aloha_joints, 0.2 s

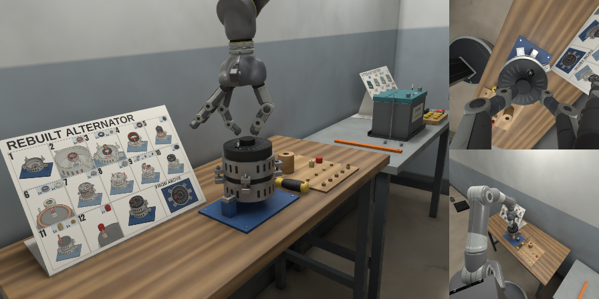R joints 24 38 -13 94 -5 58 -17, 547 -325 215, 0 0 -100, 77 -64 0, 22, tips 0 -24 176, 30 125 157, 0 22 178, -30 125 157. Torso joints 858. Base. Camera 900 428 433, -34 -88 -31, -92 38 -7
[0.421, 0.656, -0.227, 1.646, -0.086, 1.005, -0.301, 0.15, 0.000, -0.024, 0.176, 0.030, 0.125, 0.157, 0.000, 0.022, 0.178, -0.030, 0.125, 0.157, 0.858, 0.000, 0.000, 0.000]

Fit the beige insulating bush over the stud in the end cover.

[0.421, 0.656, -0.227, 1.646, -0.086, 1.005, -0.301, 0.43, 0.000, -0.054, 0.182, 0.030, 0.125, 0.157, 0.000, 0.054, 0.183, -0.030, 0.125, 0.157, 0.858, 0.000, 0.000, 0.000]
